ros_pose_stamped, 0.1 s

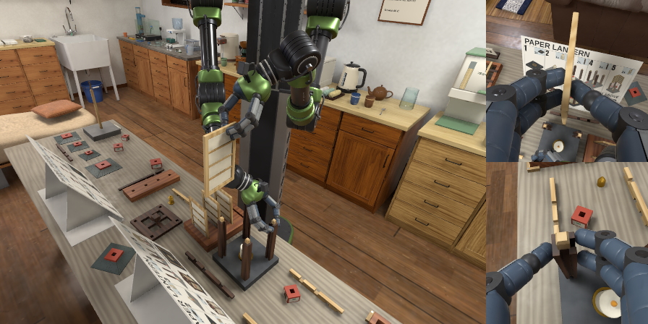R 543 217 172, 36 67 -65, 88 -47 0, 18, tips 0 -20 145, 12 15 147, -12 16 147. L 644 115 520, 74 -18 -65, -26 -96 -4, 0, tips 0 9 145, 12 -8 146, -12 -8 146. Base. Camera 1161 331 795, -80 -28 -54, -35 94 4
right_pose: {position: {x: 0.5435, y: 0.2170, z: 0.1716}, orientation: {x: -0.779, y: -0.467, z: -0.359, w: 0.212}}
right_gripper: {position: 0.0182}
right_thumb: {thumb_x: 0.0000, thumb_y: -0.0196, thumb_z: 0.1450}
right_index: {index_x: 0.0115, index_y: 0.0154, index_z: 0.1471}
right_middle: {middle_x: -0.0115, middle_y: 0.0159, middle_z: 0.1466}
left_pose: {position: {x: 0.6437, y: 0.1150, z: 0.5197}, orientation: {x: 0.899, y: -0.128, z: 0.418, w: 0.039}}
left_gripper: {position: 0.0002}
left_thumb: {thumb_x: 0.0000, thumb_y: 0.0093, thumb_z: 0.1449}
left_index: {index_x: 0.0115, index_y: -0.0081, index_z: 0.1455}
left_middle: {middle_x: -0.0115, middle_y: -0.0080, middle_z: 0.1462}
base: {forward: 0.0000, left: 0.0000, turn_left: 0.000}

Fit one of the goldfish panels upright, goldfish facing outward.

right_pose: {position: {x: 0.5434, y: 0.2170, z: 0.1715}, orientation: {x: -0.779, y: -0.467, z: -0.359, w: 0.212}}
right_gripper: {position: 0.0242}
right_thumb: {thumb_x: 0.0000, thumb_y: -0.0226, thumb_z: 0.1450}
right_index: {index_x: 0.0115, index_y: 0.0194, index_z: 0.1471}
right_middle: {middle_x: -0.0115, middle_y: 0.0199, middle_z: 0.1466}
left_pose: {position: {x: 0.6438, y: 0.1149, z: 0.5197}, orientation: {x: 0.899, y: -0.128, z: 0.418, w: 0.039}}
left_gripper: {position: 0.0000}
left_thumb: {thumb_x: 0.0000, thumb_y: -0.0070, thumb_z: 0.1376}
left_index: {index_x: 0.0115, index_y: 0.0065, index_z: 0.1378}
left_middle: {middle_x: -0.0115, middle_y: 0.0077, middle_z: 0.1384}
base: {forward: 0.0000, left: -0.0001, turn_left: 0.000}
